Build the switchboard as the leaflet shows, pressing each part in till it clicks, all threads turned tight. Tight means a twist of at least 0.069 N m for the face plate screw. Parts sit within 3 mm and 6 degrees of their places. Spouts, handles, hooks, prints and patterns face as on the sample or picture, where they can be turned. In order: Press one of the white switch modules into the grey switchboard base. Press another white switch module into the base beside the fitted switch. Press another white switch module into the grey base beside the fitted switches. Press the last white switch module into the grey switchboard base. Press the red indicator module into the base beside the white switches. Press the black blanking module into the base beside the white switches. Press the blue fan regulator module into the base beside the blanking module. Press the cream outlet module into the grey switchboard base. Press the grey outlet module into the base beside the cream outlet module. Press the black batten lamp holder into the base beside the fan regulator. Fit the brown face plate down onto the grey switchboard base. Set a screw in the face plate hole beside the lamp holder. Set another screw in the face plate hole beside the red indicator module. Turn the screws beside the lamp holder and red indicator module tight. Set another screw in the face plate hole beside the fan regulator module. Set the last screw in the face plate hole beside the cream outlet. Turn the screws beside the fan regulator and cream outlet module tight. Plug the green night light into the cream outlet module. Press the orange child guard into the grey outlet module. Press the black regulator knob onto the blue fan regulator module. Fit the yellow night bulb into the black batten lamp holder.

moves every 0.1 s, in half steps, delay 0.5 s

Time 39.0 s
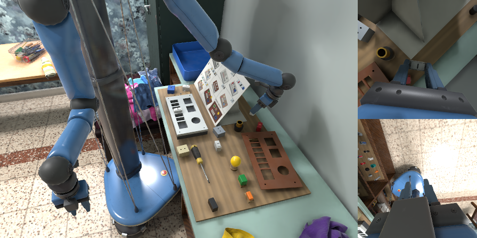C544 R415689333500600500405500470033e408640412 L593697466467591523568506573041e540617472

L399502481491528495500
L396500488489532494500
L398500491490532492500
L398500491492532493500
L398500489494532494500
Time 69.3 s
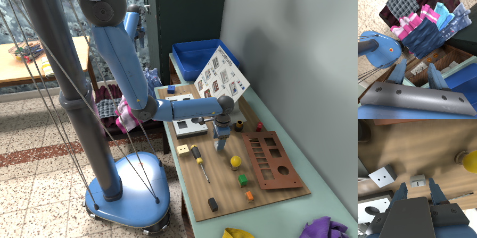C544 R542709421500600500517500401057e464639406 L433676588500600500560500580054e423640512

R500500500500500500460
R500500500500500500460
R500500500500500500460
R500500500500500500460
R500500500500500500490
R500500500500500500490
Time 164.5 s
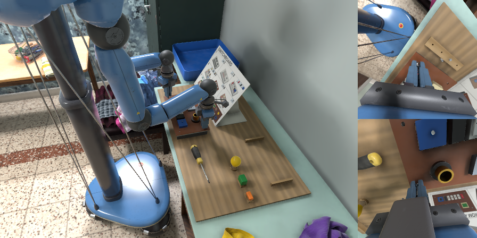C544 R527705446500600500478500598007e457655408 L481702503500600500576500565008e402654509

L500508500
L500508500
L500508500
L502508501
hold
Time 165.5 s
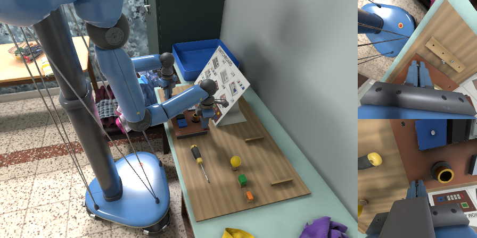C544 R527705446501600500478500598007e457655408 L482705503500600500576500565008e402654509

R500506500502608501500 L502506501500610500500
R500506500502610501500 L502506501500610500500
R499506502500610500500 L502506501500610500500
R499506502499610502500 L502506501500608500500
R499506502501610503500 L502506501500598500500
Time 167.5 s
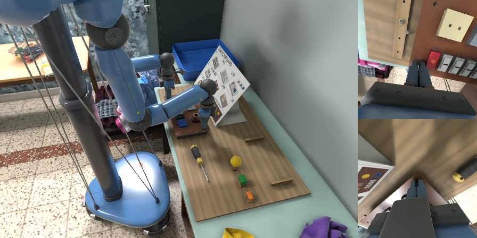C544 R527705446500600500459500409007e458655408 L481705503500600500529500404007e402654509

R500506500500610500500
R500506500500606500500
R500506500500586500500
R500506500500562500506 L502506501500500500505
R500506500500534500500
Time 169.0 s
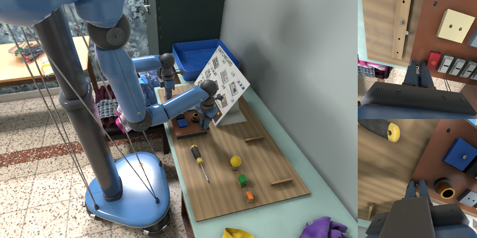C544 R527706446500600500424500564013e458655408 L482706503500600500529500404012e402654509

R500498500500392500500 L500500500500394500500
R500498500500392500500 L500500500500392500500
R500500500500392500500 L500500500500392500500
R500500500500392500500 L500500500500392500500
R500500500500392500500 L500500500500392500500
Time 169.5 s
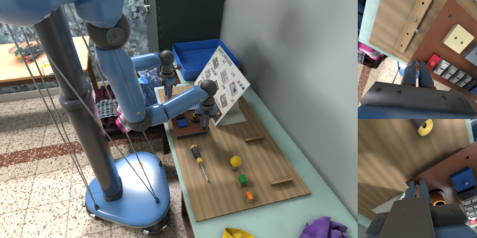C544 R527706446500600500400500503013e457655408 L482702503500600500564500423012e403654509

R500500500500392500500 L500500500500390500500
R500500500500390500500 L500500500500390500500
R500498500500390500500 L500500500500392500500
R500498500500392500500 L500500500500392500500
R500500500500392500500 L500500500500392500500
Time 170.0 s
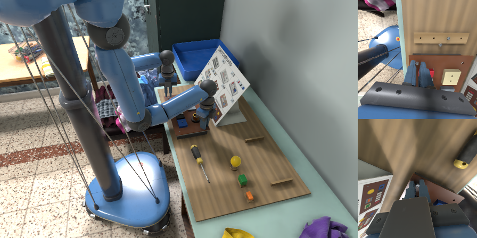C544 R527706446500600500455500411013e457655408 L482702503500600500597500526012e403654509

R500500500500392500500 L498500499500392500500
R500500500498392499500 L498500499500390500500
R498498499498390499500 L500500500500390500500
R498498499500390500500 L500498500500392500500
R500500500500392500500 L500498500500392500500
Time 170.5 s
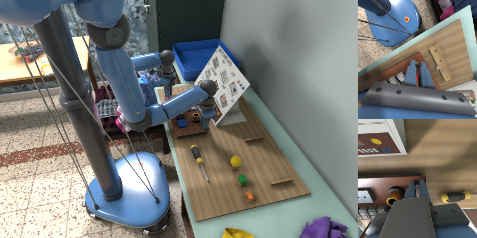C544 R527706446500600500546500411013e457655408 L482702503500600500535500594012e403654509

R500500500500392500500 L500500500500392500500
R500500500500392500500 L500500500500392500500
R500498500500392500500 L500500500500392500500
R500498500500390500500 L500500500500390500500
R500500500500390500500 L500500500500390500500
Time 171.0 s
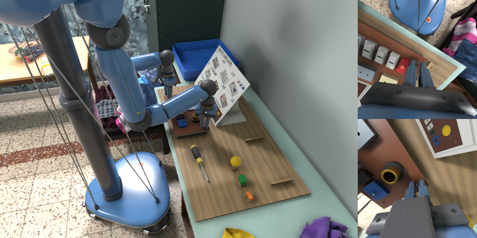C544 R527705446500600500600500496013e457655408 L482702503500600500437500578012e403654509

R500500500500392500500 L500500500500392500500
R500498500500398500500 L500500500500398500500
R500498500500426500500 L500500500500424500500
R500500500501458498500 L500502500500454500500
R500500500500472500500 L498510499500464500500
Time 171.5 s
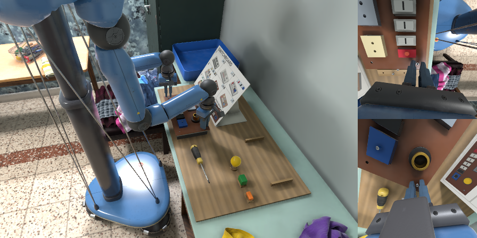C544 R527705446500600500554500584013e458655408 L482702503500600500401500484012e403654509

R500500500500476500500 L498518499502466501500
R500500500500486500500 L500516500502480501500
R500500500500496500500 L502510501
L500504500
hold
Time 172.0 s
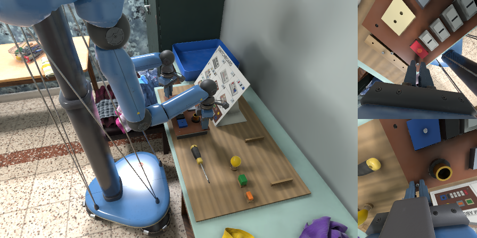C544 R527705446500600500487500599013e457655408 L482702503500600500437500423012e403654509

R500500500500500500495 L500500500500500500495
L500500500
R498500499500500500495 L500498500500500500495
hold
R500498500500500500497
L500500500501500498497
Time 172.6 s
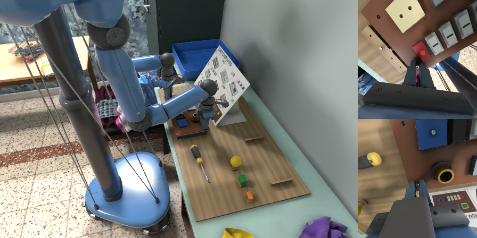C544 R527705446500600500478500597013e458655408 L482706503499600500447500415012e402654509

hold
L500500500500500500500
hold
R500498500500500500497 L500500500500500500497
R500498500500508500500 L500500500500508500500
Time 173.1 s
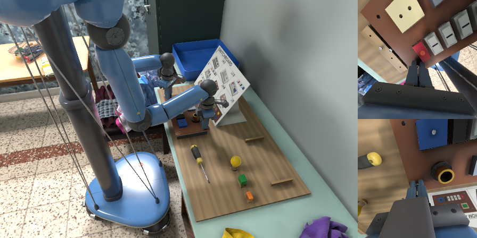C544 R527705446500600500478500597008e457655408 L482705503499600500447500415008e403654509

R500498500500546500500 L500500500500546500500
R500500500500588500500 L500500500500588500500
R500500500500606500500 L500500500500606500500
R500500500500608500500 L500500500500608500500
R500500500500608500500 L500500500500608500500
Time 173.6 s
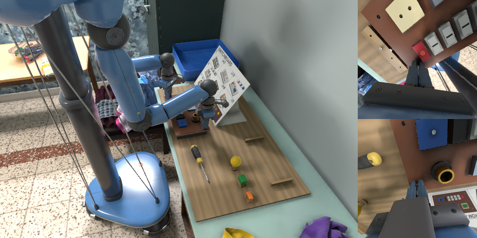C544 R527705446500600500478500598007e458655408 L482705503500600500446500416007e402654509

R499500502500608500500 L500500500500608500500
R499500502500608500500 L500500500499608502500
R499500502500608500500 L500500500499608502500
R499500502500608500500 L500500500500610500500
R499500502501608498500 L502500501500610500500
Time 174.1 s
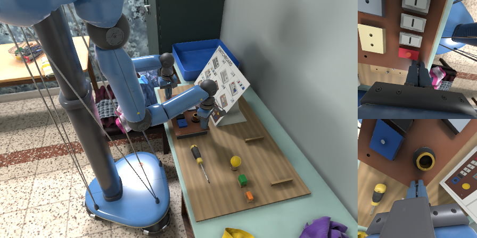C544 R527705445500600500560500580007e458655408 L482705503500600500401500486007e402654509

R501500503501608498500 L502500501500608500500
R501500503502610501500 L502500501498608499500
R501500503502610501500 L502500501500608500500
R502500501500608500500 L502500501500608500500
R502500501500608500500 L502500501500608500500
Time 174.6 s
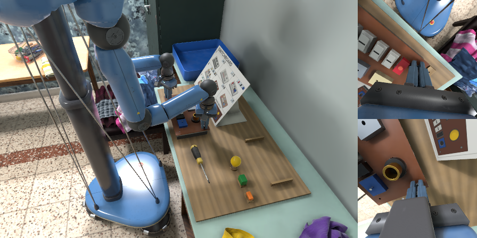C544 R527705445500600500599500488007e458655408 L481705503500600501438500579007e402654509

R502500501500608500500 L500502500500610500500
R502500501500608500500 L500502500500610500500
R502500501500610500500 L500502500500608500500
R502500501501610498500 L500502500500608500500
R502500501501608498500 L500502500500608500500
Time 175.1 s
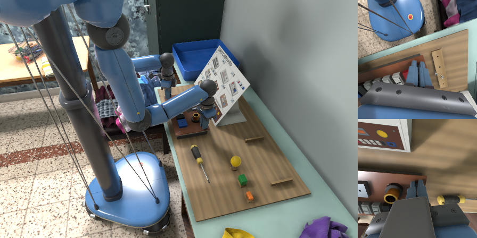C544 R527705445500600500540500408007e457655408 L481706503500600500536500593007e402654509

R503500499500608500500 L500502500500608500500
R503500499500608500500 L500502500500608500500
R503500499500608500500 L500502500500610500500
R501500498500610500500 L500502500500610500500
R501500498500610500500 L500502500500608500500
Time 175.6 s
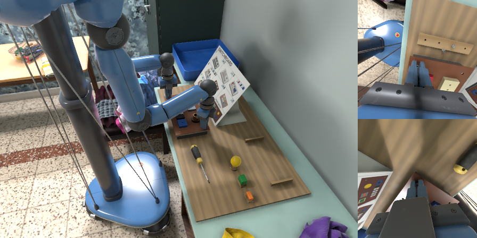C544 R527705446500600500440500420007e457655408 L482706503500600500599500515007e402654509

R501500498498604499500 L500502500500600500500
R501500498498584499500 L500502500500562500500
R501500498500560500506 L500502500500520500505
R500500500500532500500
hold
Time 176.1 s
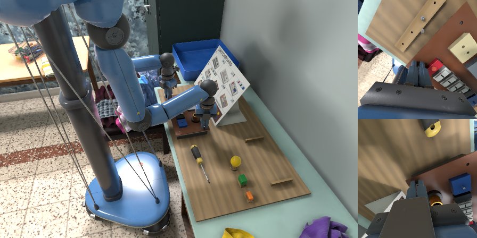C544 R527706446500600501401500511007e458655408 L482706503500600500562500422007e402654509

hold
R500500500500500500500
L498498499500500500500
hold
L500500500
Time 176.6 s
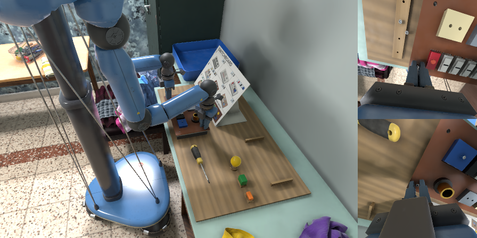C544 R527706446500600500423500564013e458655408 L482706503500600500529500404012e402654509

hold
R500500500500492500500 L500498500500496500500
R500500500500454500500 L500484500500484500500
R500498500500412500500 L500474500500466500500
R500498500500396500500 L500480500500434500500
R500500500500392500500 L500492500500404500500
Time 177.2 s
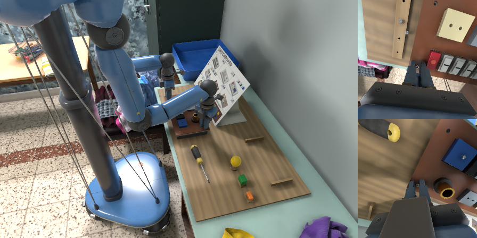C544 R527706446500600500423500564013e458655408 L482706503500600500529500404012e402654509

R500500500500390500500 L500500500500392500500
R500498500500392500500 L500500500500392500500
R500498500500392500500 L500500500500392500500
R498500499500392500500 L500500500500392500500
R498500499500390500500 L500500500500392500500
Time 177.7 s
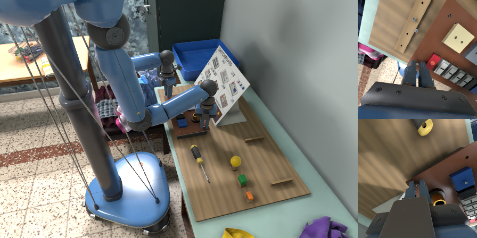C544 R527706446500600500400500493013e458655408 L482702503500600500571500430012e403654509

R500500500500390500500 L498500499500390500500
R500500500500392500500 L498500499500390500500
R500498500500392500500 L500500500500392500500
R500498500500392500500 L500498500499392502500
R500500500500392500500 L500498500499392502500
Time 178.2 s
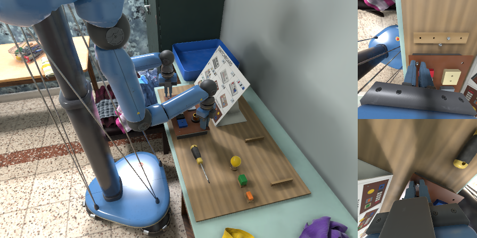C544 R527706446500600500446500416013e457655408 L482702503500600500599500516012e403654509

R500500500500392500500 L500500500500392500500
R500500500500390500500 L500500500500392500500
R500500500500390500500 L500500500500392500500
R500498500500392500500 L500500500500390500500
R500498500500392500500 L500500500500390500500
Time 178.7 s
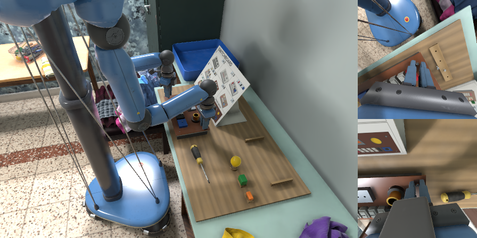C544 R527705446500600500546500411013e457655408 L482702503500600500536500593012e403654509

R500500500500392500500 L500500500500392500500
R500500500500392500500 L500500500500392500500
R500498500500390500500 L500500500500392500500
R500498500501390498500 L500498500500390500500
R500500500501392498500 L500498500500390500500
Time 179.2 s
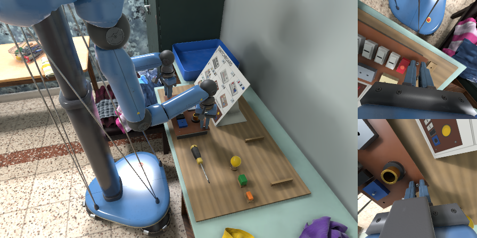C544 R527705446500600500600500496013e457655408 L482702503500600500437500578012e403654509

R498500499500392500500 L500500500500392500500
R500500500500398500500 L500500500500398500500
R500500500500426500500 L500500500500424500500
R500500500500458500500 L500502500502452501500
R500498500500472500500 L498510499502464501500
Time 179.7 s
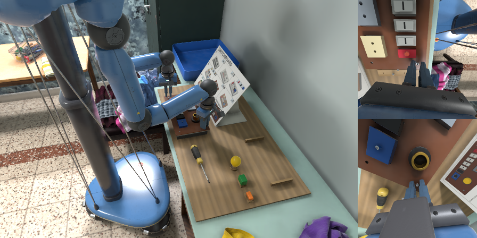C544 R527705446500600500545500589013e457655408 L482702503500600500403500474012e403654509

R500498500500476500500 L498518499500468500500
R500500500500486500500 L500516500500480500500
L500510500
L500504500
R500500500500500500500
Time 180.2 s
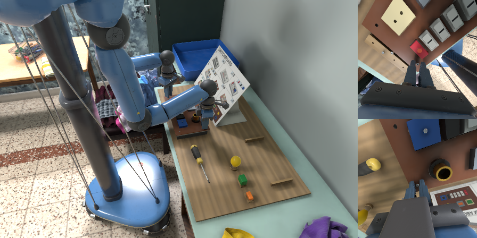C544 R527705446500600500487500599013e457655408 L482702503500600500437500422012e403654509

R500500500500500500494 L500500500500500500495
hold
hold
R500498500500500500497 L500498500
L500498500500500500497
R500498500500500500497
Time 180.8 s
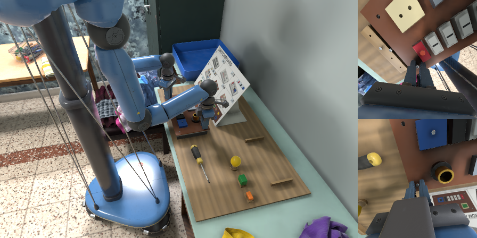C544 R527705446500600500478500597013e458655408 L482706503500600500447500415012e402654509

R500498500500508500500 L500498500500508500497
R500498500500546500500 L500498500500546500500
R500498500500586500500 L500498500500588500500
R500498500500604500500 L500498500500606500500
R500498500500608500500 L500498500498608499500
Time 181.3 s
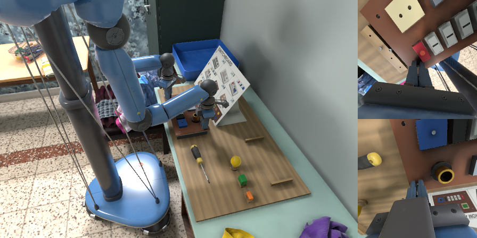C544 R527705446500600500478500597008e458655408 L482706503499600500447500415008e402654509

R500498500500610500500 L500498500498608499500
R500498500498610499500 L500498500500608500500
R500500500498608499500 L500498500500608500500
R500500500500608500500 L500498500500608500500
R500500500500608500500 L500500500500610500500
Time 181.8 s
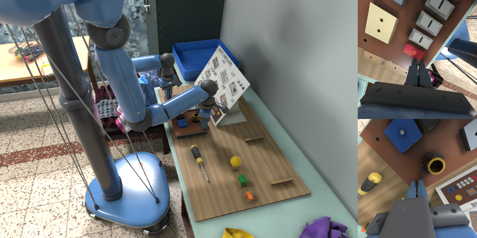C544 R527705445500600500542500591007e457655408 L482706503500600500406500466007e402654509

R500500500500608500500 L500500500500610500500
R500500500500610500500 L500500500500608500500
R502500501500610500500 L500500500500608500500
R502500501500608500500 L500500500500608500500
R502500501501608498500 L500500500500608500500
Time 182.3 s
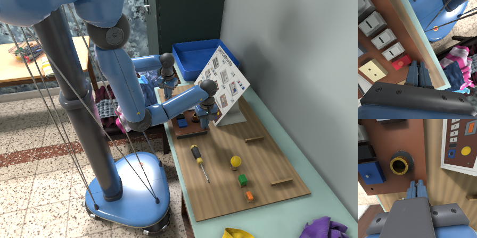C544 R527705445500600500598500519007e457655408 L482706503500600500417500555007e402654509

R502500501501608498500 L500500500500610500500
R502500501500608500500 L500500500500610500500
R502500501500610500500 L500500500500608500500
R502500501500610500500 L500500500502608501500
R502500501501608498500 L500500500502608501500
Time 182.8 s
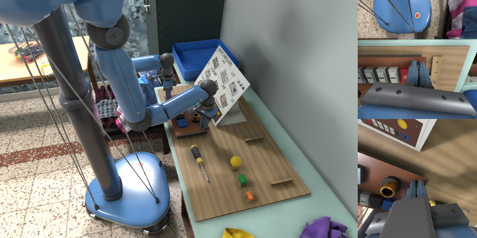C544 R527705445500600500566500425007e458655408 L482706503500600500506500600007e402653509

R502500501501608498500 L500500500500608500500
R503500499500608500500 L500500500500608500500
R503500499500608500500 L500500500500610500500
R501500498500610500500 L500500500500610500500
R501500498500610500500 L500500500500608500500
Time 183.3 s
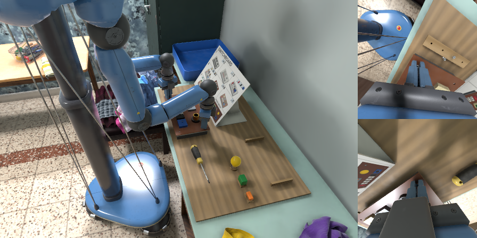C544 R527706446500600500458500409007e457655408 L482706503500600500594500535007e402654509

R501500498498608499500 L500500500500608500500
R501500498498604499500 L500500500500600500500
R501500498500586500500 L500500500500562500500
R500500500500560500505 L500500500500520500505
R500500500498532499500
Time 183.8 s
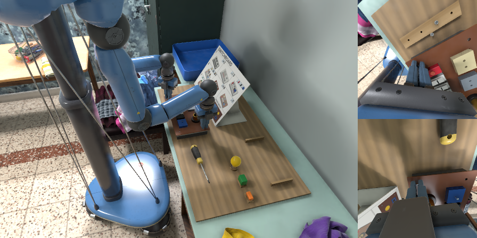C544 R527706446500600500400500491007e458655408 L482706503500600500577500436007e402653509

hold
hold
hold
hold
hold
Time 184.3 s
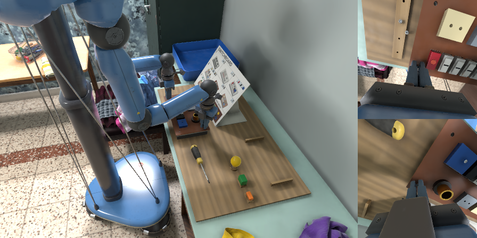C544 R527706446500600500421499561007e458655408 L482706503500600500529500404007e402654509

hold
hold
hold
hold
hold
R500500500500454500500 L500484500500484500500
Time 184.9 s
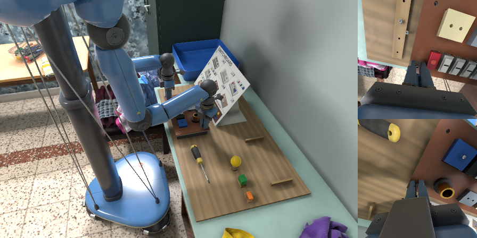C544 R527706446500600500423500564013e458655408 L482706503500600500530500404012e402654509

R500498500500408500500 L500470500500464500500
R500498500500392500500 L500478500500432500500
R500500500500392500500 L500494500500404500500
R500500500502392501500 L500500500500394500500
R498500499500392500500 L500500500499392502500
R500498500500390500500 L500500500499392502500
R500498500500390500500 L500500500502392501500
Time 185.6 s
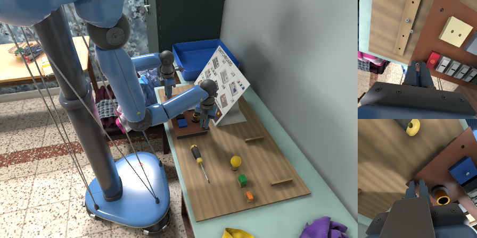C544 R527705446500600500403500525012e458655408 L482702503500600500548500412012e402654509

R501500498500392500500 L498500499502392501500
R500500500500392500500 L498498499500392500500
R500500500500392500500 L500498500500390500500
R500500500500392500500 L500500500500390500500
R500500500500392500500 L500500500500392500500
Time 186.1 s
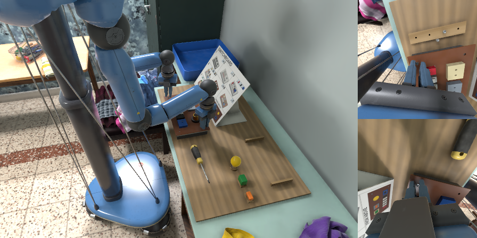C544 R527705446500600500438500421012e457655408 L482702503500600500600500506012e403654509

R500498500500390500500 L500500500500392500500
R500498500500390500500 L500500500500392500500
R500498500498392499500 L500500500500392500500
R498500499498392499500 L500500500500392500500
R500500500500392500500 L500500500500392500500
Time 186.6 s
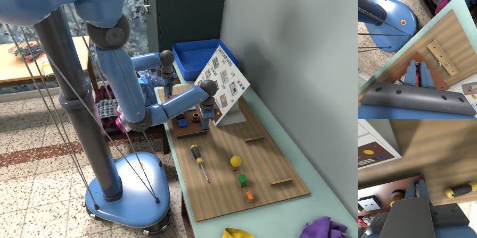C544 R527706445500600500527500404012e457655408 L482702503500600500554500584012e403654509

R500500500500392500500 L500498500500390500500
R500498500500392500500 L500498500500390500500
R500498500500390500500 L500500500500392500500
R500500500500390500500 L500500500500392500500
R500500500500392500500 L500500500500392500500
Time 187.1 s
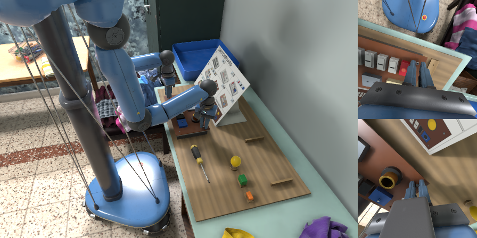C544 R527705445500600500597500475012e457655408 L482702503500600500455500589012e403654509

R500500500500392500500 L500500500500392500500
R500500500500392500500 L500500500500390500500
R500498500500398500500 L498500499500396500500
R500498500500426500500 L498500499502424501500
R500500500500458500500 L500500500502454501500
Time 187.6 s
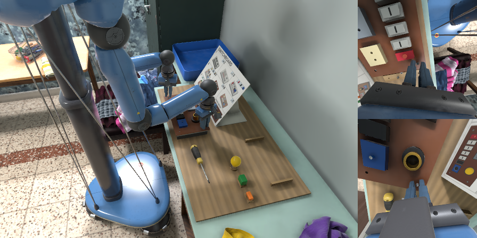C544 R527705445500600500570500571012e458655408 L482702503500600500400500505012e403654509

R500500500500472500500 L500510500500464500500
R500500500500476500500 L500520500500466500500
R500500500500484500500 L500518500500480500500
L500508500
hold
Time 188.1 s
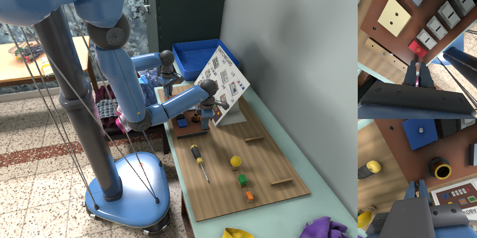C544 R527705445500600500492500600012e458655408 L482702503500600500432500427012e403654509

L500500500
R498498499500500500495 L500500500500500500495
hold
R500500500
hold
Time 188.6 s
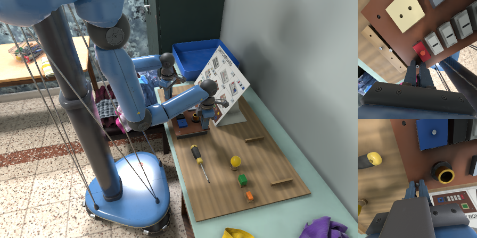C544 R527705445500600500477500597012e458655408 L482705503500600500447500415012e402654509

R500500500500502500497 L500500500500500500497
hold
R500500500500508500500 L500500500500508500497
R500500500500546500500 L500500500500546500500
R500500500500586500500 L500500500500588500500
R500500500500604500500 L500500500500606500500
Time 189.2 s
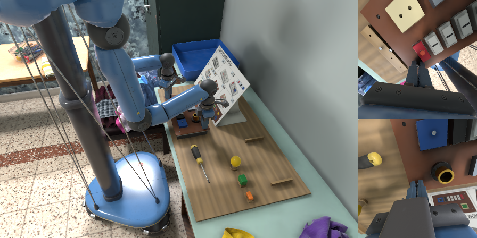C544 R527705445500600500477500597007e458655408 L482706503500600500447500415008e402654509

R500500500500608500500 L500500500500608500500
R500500500500610500500 L500500500500608500500
R500500500500610500500 L500500500500608500500
R500500500500608500500 L500500500500608500500
R500500500500608500500 L500500500500608500500
